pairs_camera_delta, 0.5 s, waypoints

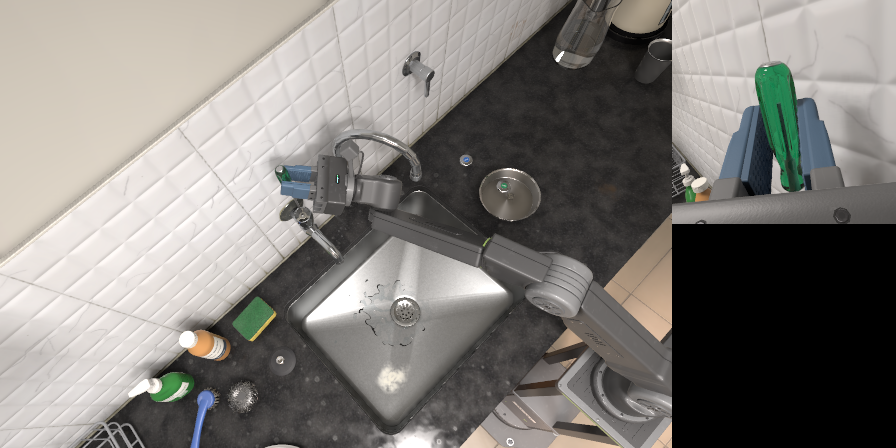R -87 -79 770, -98 -9 -15, 3 -93 38, 21. Camera 1914, -14 -38 -91

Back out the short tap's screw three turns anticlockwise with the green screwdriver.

position x=-1 y=+3 z=-1 rotation rx=+4.0 ry=+12.3 rz=+29.6 grip=-21
